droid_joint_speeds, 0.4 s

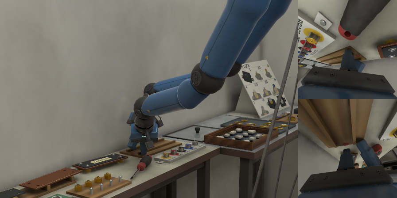R joints 4 28 46 37 -71 -91, 607 -124 42, 15 56 -81, -97 25 0, 0. L joints -28 25 47 27 -47 -50, 560 -124 26, 25 -51 -82, 90 44 0, 0. Torso joints 785. Base. Camera -159 1486 504, 39 -91 -16, -92 -40 -1

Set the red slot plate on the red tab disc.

[0.00, 0.03, -0.07, 0.01, 0.03, -0.02, 1.00, 0.00, 0.00, 0.00, 0.00, 0.00, 0.00, 1.00, 0.000, 0.000, 0.000, 0.000]
